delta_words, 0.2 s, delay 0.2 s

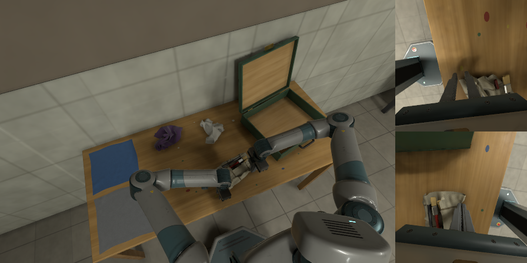R 270 1130 460, 0 100 0, 36 0 -93, 2. L 76 1145 324, 0 100 0, -36 0 93, 24. Base. Camera 1168, -3 84 54, 100 4 0

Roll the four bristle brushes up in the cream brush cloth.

R right 0 open 2 L left 2 up 20 tipaway 0 open 6 B500500500
